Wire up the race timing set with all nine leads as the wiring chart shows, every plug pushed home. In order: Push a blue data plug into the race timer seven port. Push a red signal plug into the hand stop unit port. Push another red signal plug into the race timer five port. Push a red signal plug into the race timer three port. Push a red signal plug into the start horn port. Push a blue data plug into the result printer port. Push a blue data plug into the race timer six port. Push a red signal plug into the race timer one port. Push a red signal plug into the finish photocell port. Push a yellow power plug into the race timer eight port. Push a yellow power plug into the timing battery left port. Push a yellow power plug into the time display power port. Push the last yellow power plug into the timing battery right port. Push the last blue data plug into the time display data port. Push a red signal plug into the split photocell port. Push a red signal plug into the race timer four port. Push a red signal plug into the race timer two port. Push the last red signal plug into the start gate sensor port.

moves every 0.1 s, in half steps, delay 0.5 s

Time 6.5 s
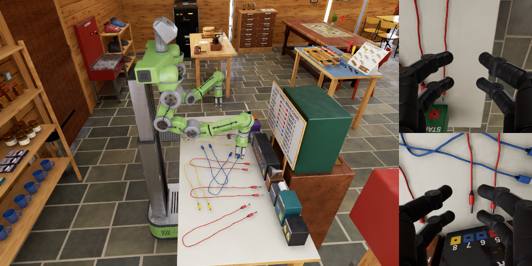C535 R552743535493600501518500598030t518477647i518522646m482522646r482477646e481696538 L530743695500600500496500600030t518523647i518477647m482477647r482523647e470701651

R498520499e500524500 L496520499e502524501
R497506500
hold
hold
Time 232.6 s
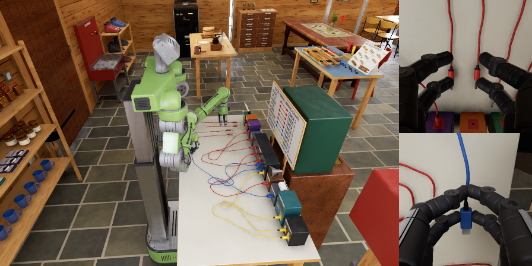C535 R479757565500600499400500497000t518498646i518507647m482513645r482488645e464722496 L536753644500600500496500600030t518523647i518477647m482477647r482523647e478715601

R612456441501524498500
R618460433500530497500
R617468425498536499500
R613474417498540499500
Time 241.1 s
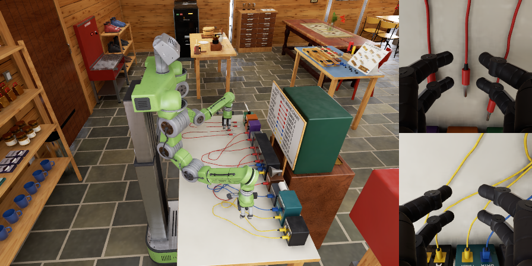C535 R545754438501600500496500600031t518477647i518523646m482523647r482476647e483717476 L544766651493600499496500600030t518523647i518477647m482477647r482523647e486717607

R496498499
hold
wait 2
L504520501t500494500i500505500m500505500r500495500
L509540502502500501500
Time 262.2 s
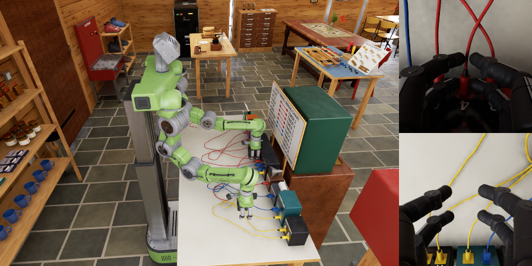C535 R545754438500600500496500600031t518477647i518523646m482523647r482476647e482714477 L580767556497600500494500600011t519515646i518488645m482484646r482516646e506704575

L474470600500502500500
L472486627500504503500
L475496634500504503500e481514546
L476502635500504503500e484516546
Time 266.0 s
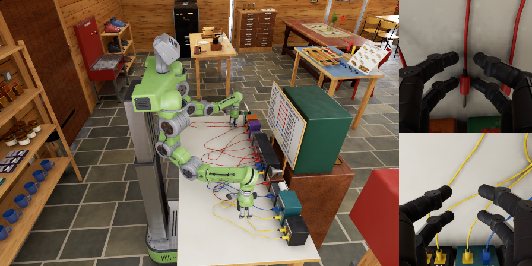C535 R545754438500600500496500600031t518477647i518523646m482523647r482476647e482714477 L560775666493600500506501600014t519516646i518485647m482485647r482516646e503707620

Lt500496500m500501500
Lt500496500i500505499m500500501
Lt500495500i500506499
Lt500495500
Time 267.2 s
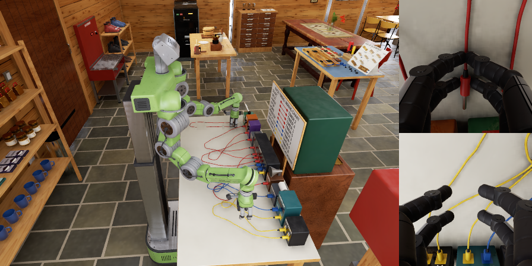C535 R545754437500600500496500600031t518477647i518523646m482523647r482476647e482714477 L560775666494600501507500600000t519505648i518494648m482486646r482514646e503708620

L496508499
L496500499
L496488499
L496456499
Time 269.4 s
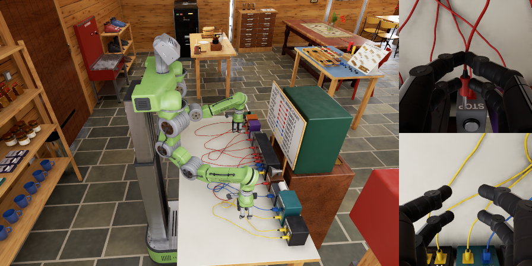C535 R545754438500600500496500600031t518477647i518523646m482523647r482476647e482714477 L557745599496600501498499600000t519504646i518495648m482489645r482511645e485698591

L528550487
L514528498
hold
hold
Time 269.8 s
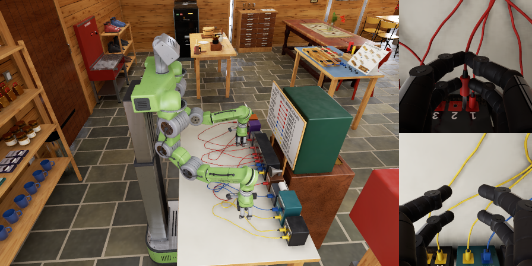C535 R545754438500600500496500600031t518477647i518523646m482523647r482476647e482714477 L562758577496600500496499600000t519504646i518495648m482489645r482511645e487702585

hold
hold
hold
L499500502
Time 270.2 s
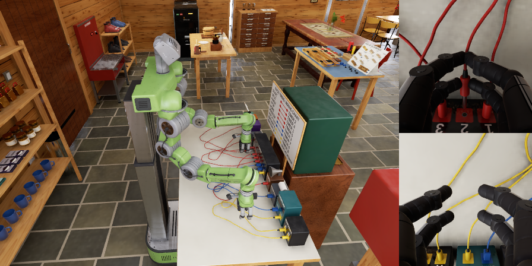C535 R545754438500600500496500600031t518477647i518523646m482523647r482476647e482714477 L567767574496600500495500600000t519504646i518495648m482489645r482511645e493705583

hold
L497500503
hold
hold
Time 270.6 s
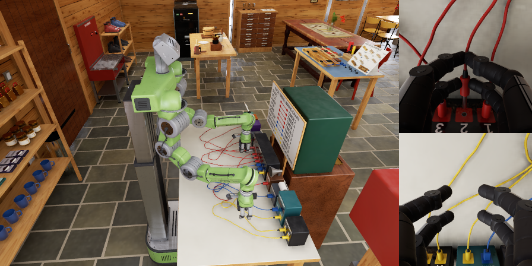C535 R545754438500600500496500600031t518477647i518523646m482523647r482476647e482714477 L567766574497600500495500600000t519504646i518495648m482489645r482511645e492705583

hold
L511500499500498500500
L522502498500496500500
L522500498
L514500501
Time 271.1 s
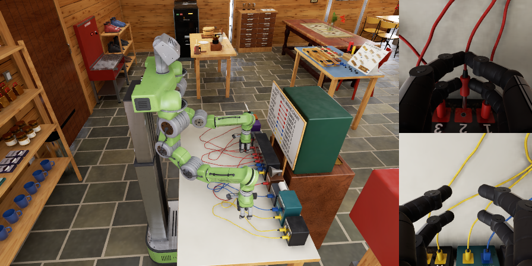C535 R545754438500600500496500600031t518477647i518523646m482523647r482476647e482714477 L567767574497600500495500600000t519504646i518495648m482489645r482511645e492706583

L510498503
L509498502
hold
hold
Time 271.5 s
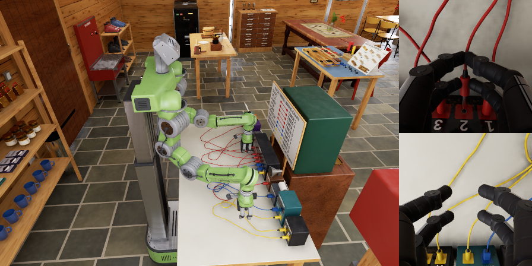C535 R545754438500600500496500600031t518477647i518523646m482523647r482476647e482714477 L571767574496600500494500600000t519504646i518495648m482489645r482511645e496705583

L499498502
hold
hold
hold
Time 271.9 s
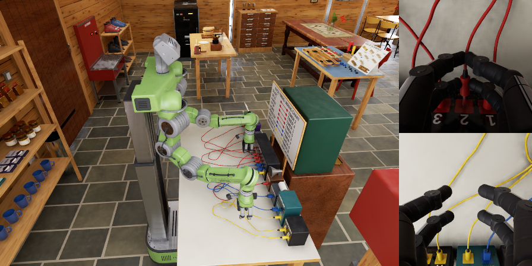C535 R545754438500600500496500600031t518477647i518523646m482523647r482476647e482714477 L573767574496600500494500600000t519504646i518495648m482489645r482511645e498704583

L507498501
L517498501
L523498503
L524496502
L523498503
L524496502
L527494501
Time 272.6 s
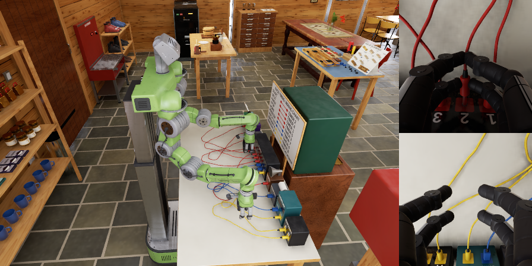C535 R545754438500600500496500600031t518477647i518523646m482523647r482476647e482714477 L574767574496600500494500600000t519504646i518495648m482489645r482511645e499704583

L530494501
L529496503
L522496502
Lm500544467
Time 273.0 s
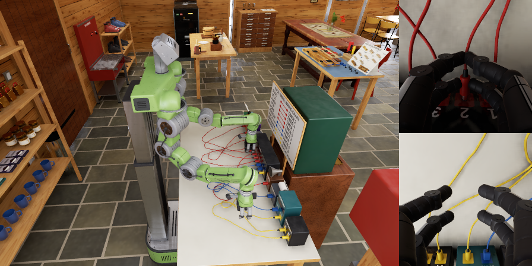C535 R544754438501600500496500600031t518477647i518523646m482523647r482476647e482714477 L576767574495600500494500600000t519504646i518495648m482489645r482511645e504703582

hold
hold
hold
L506496499
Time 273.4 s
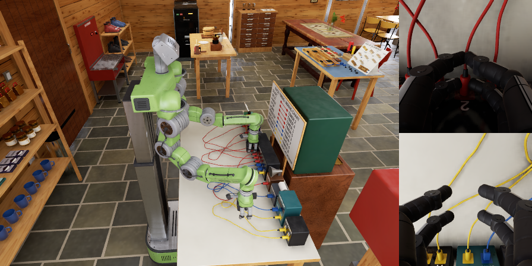C535 R545754438501600500496500600031t518477647i518523646m482523647r482476647e482714477 L579767574495600500494500600000t519504646i518495648m482489645r482511645e506702582

L494496501
L494498501
hold
hold
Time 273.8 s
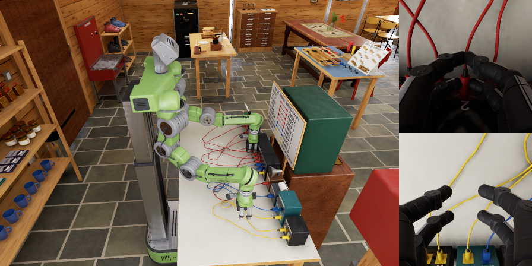C535 R544754438501600500496500600031t518477647i518523646m482523647r482476647e482714477 L579767574495600500494500600000t519504646i518495648m482489645r482511645e506702582

hold
Li500548458r500457468
L500498500t500477484i500537472m500534479r500467479
Lt500498495i500510491m500511494r500489494
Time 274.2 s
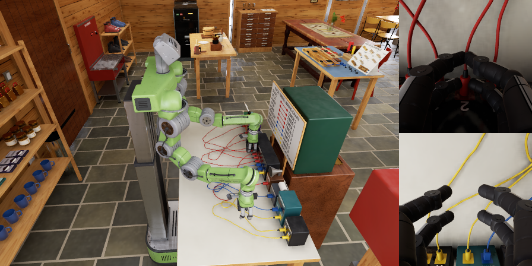C535 R545755438500600500496500600031t518477647i518523646m482523647r482476647e482714477 L579767574496600500494500600000t519504646i518495648m482489645r482511645e504702582

Lt500514500i500487498m500493501r500507501
L499496502t500516500i500483499m500490501r500510501
Lt500514502i500484502m500489502r500510502
L497494500t500506501i500491502m500493501r500506501
L496486502m500498501
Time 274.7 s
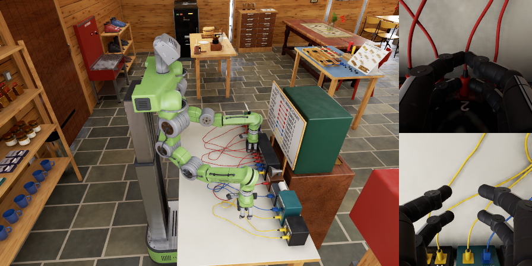C535 R545754438500600500496500600031t518477647i518523646m482523647r482476647e482714477 L579767574496600500494500600000t519504646i518495648m482489645r482511645e504702582

L490468512m500499500r500501500
Re501498498 L482452532r500499500e486494512
L475458572
L472474614
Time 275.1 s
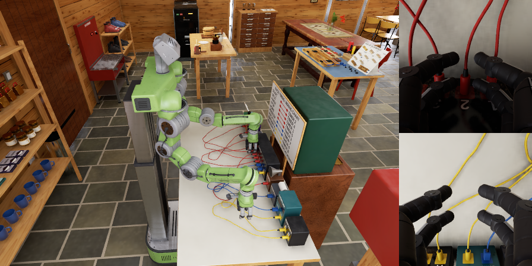C535 R545754438500600500496500600031t518477647i518523646m482523647r482476647e482714477 L579766574497600500494500600024t519520646i518481646m482481646r482520646e504702582

L472490640
L476500645499502502500
L476504645500502503500
L476504645
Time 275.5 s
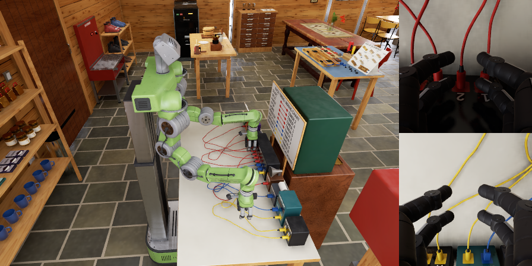C535 R545755437500600500496500600031t518477647i518523646m482523647r482476647e482714477 L577761577497600500494500600026t519521647i518479647m482479647r482521647e502701583

L476502645502502501500
L474502644502502501500
L476502645503502503500
L476504645
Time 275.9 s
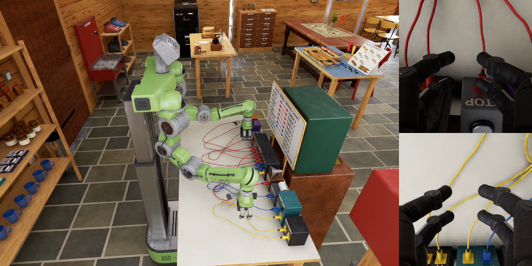C535 R545754438500600500496500600031t518477647i518523646m482523647r482476647e482714477 L572757603497600499494501600026t519521647i518479647m482479646r482520647e498702593

L476504645502502501500
L476504642
L478508629503502500500
L481516610
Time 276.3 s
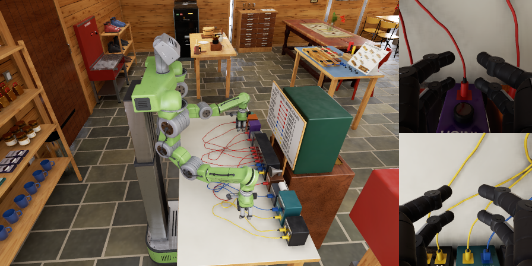C535 R545754438500600500496500600031t518477647i518523646m482523647r482476647e482714477 L568758633495600498495502600026t519521647i518479647m482479646r482520647e499701604

L487530574
L494536539
L497526513
L500508503
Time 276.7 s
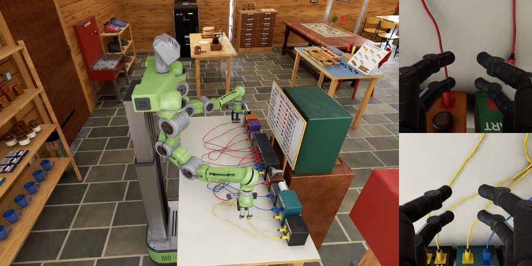C535 R545754438500600500496500600031t518477647i518523646m482523647r482476647e481714477 L562760666494600498497502600026t519521647i518479647m482479646r482520647e505697623

hold
hold
hold
hold
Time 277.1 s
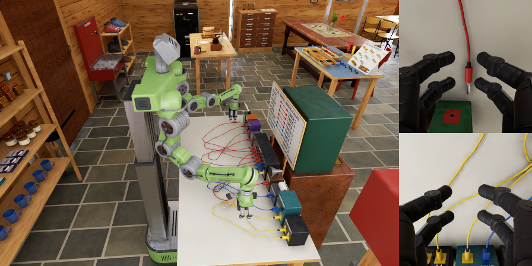C535 R545754438500600500496500600031t518477647i518523646m482523647r482476647e481714477 L560765680493600498497501600026t519521647i518479647m482479646r482520647e507696629

L500498497
L498496496
hold
hold
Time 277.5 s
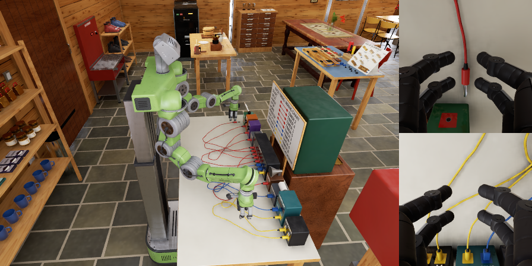C535 R545754438500600500496500600031t518477647i518523646m482523647r482476647e481714477 L560767680494600500497500600026t519521647i518479647m482479646r482520647e507696630

hold
L500520500t500495500i500506500m500505500r500495500
L503540503500500503500
L502542501t500495500i500506500r500495500
L500532500t500495500i500506500m500505500r500495500
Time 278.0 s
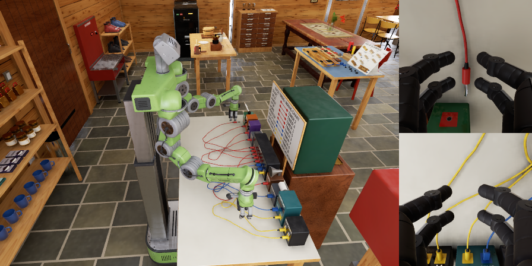C535 R545754438500600500496500600031t518477647i518523646m482523647r482476647e481714477 L560766680494600500497500600026t519521647i518479647m482479646r482520647e506697629

L498522499t500495500i500506500m500505500r500495500
L498512499t500495500i500506500m500505500r500495500
L495510496t500495500i500506499m500499500r500501500
Lt500495500i500506500m500499500r500501500
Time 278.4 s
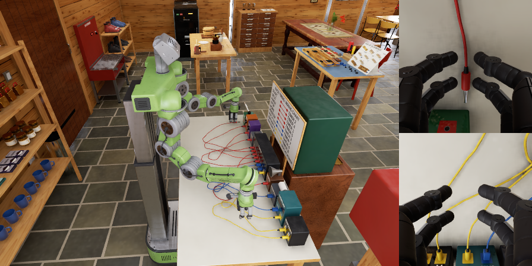C535 R545754438500600500496500600031t518477647i518523646m482523647r482476647e481714477 L561772680493600499497500600017t519516647i518484647m482483646r482517647e508697630

L497512497t500495500i500505500m500499500
Lt500495500i500505500
Lt500494500i500507499m500499501r500501501
Lt500494500
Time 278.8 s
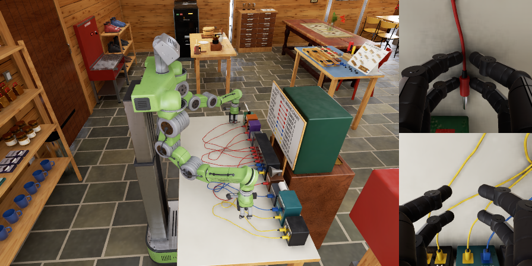C535 R544754438501600500496500600031t518477647i518523646m482523647r482476647e481714477 L561775681493600500497500600005t519511647i518490647m482486647r482513647e509697631

Lt499494497i500510496m500506499r500494499
Lt499480488i500529482m500525488r500475488
Lt500469478i500544466m500541474r500459474
Lt500464473i500549456m500546466r500454465
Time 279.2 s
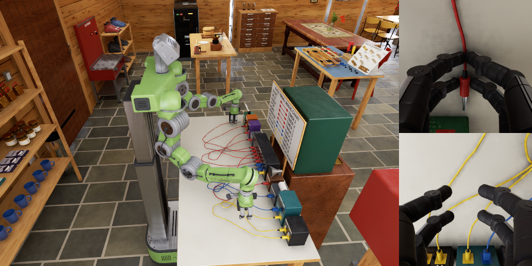C535 R545754438500600500496500600031t518477647i518523646m482523647r482476647e482714477 L561775681493600500497500600000t519506647i518493648m482486646r482513646e509697631

Li500549457r500455466
Lm500544467
hold
hold
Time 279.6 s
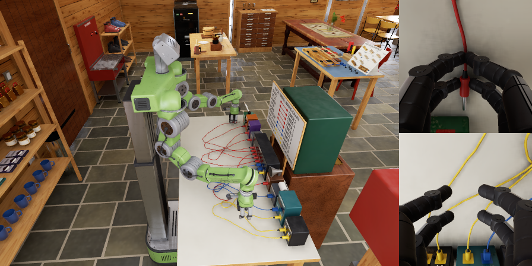C535 R545754438500600500496500600031t518477647i518523646m482523647r482476647e482714477 L561775681493600500497500600000t518504647i518495648m482488645r482511645e509697631

L496500499
L496486499
L495454496
L496424492500500497500
L490430471499498494500e476508473
Re504504498 L485456452501498493500e469524462
L500498459e486520473
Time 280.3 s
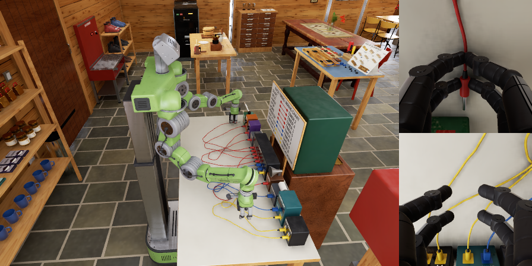C535 R545754438500600500496500600031t518477647i518523646m482523647r482476647e482714477 L561775681493600500497500600000t518504647i518495648m482489645r482511645e509697631

L519528479498500499500
L519530495
hold
hold
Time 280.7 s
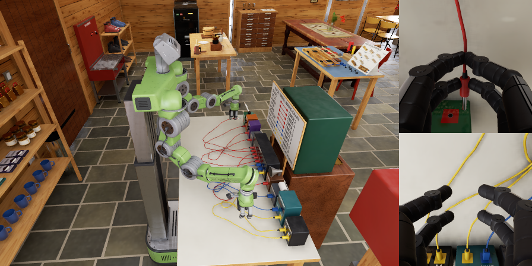C535 R545754438500600499496501600031t518477647i518523646m482523647r482476647e481714477 L561764679495600500497500600000t518504647i518495648m482488645r482511645e505697628

hold
hold
hold
hold
